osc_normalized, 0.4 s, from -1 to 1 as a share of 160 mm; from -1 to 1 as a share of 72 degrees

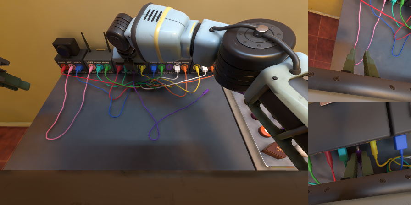R 631 91 56, 35 0 -94, 0 -100 0, 11. L 415 356 186, 35 0 -94, 1 -100 0, 19. Base. Head 0 55. Camera 194 0 428, 57 0 -82, 0 -100 0

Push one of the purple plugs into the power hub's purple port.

[0.064, -0.002, -0.002, 0.000, 0.000, 0.000, 1.00, 0.000, 0.000, 0.000, 0.000, 0.000, 0.000, 0.65, 0.000, 0.000, 0.000, 0.000, 0.000]
